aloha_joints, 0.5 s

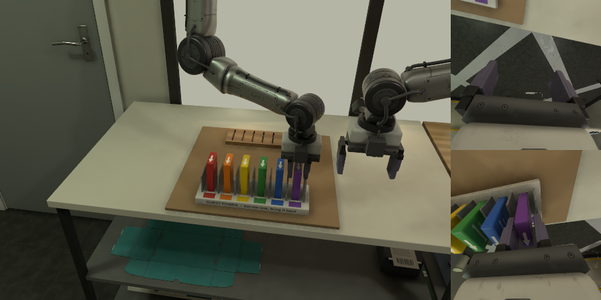R joints 11 3 -90 84 11 -82 -116, 123 95 109, 0 0 -100, -42 91 0, 29. L joints 1 60 -63 129 25 -73 -87, 181 268 223, 0 0 -100, -42 91 0, 94. Torso joints 650. Base. Camera 888 405 692, -69 -49 -54, -57 82 -1
[0.012, 1.052, -1.107, 2.247, 0.428, -1.271, -1.513, 1.00, 0.185, 0.050, -1.571, 1.475, 0.187, -1.430, -2.032, 0.31, 0.650, 0.000, 0.000, 0.000]

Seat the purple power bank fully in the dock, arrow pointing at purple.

[0.012, 1.052, -1.107, 2.247, 0.428, -1.271, -1.513, 1.00, 0.189, 0.059, -1.570, 1.526, 0.192, -1.472, -2.026, 0.76, 0.650, 0.000, 0.000, 0.000]
